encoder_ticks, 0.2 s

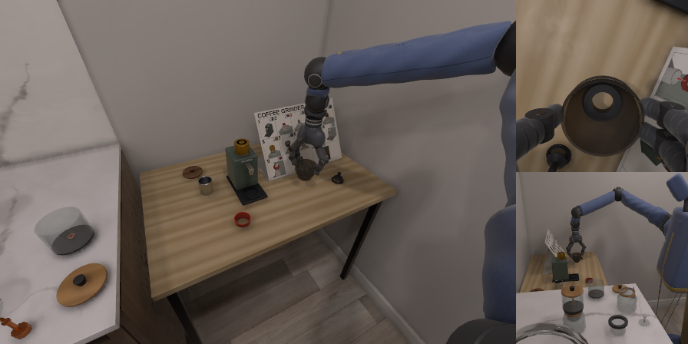R joints 120 50 -129 98 -72 16 110, 782 -437 111, 1 0 -100, 91 42 1, 80, tips 0 -53 176, 15 50 178, -15 50 178. Torso joints 564. Base. Head -17 37. Camera 139 -34 634, 76 -23 -61, -30 -96 0
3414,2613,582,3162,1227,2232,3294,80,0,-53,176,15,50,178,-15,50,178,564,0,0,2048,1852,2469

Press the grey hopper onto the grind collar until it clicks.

3448,2581,596,3152,1195,2274,3307,66,0,-22,171,15,24,174,-15,24,174,566,0,0,2048,1853,2469
